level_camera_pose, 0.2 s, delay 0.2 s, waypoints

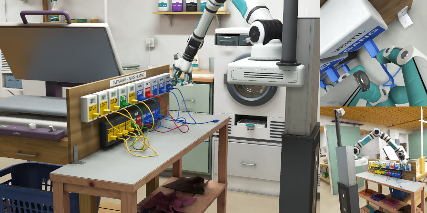R 77 366 2662, -41 90 16, 83 44 -34, 39, tips 0 28 101, 20 -6 147, 16 22 108, -16 22 108, -19 -6 147. Base. Camera 562, 0 18 98, 100 0 0
R519591915459590516583544466039t500500500i500500500m500500500r500500500l500500500 B500500500

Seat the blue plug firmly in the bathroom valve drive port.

R515588902453588507580546461039r500500499
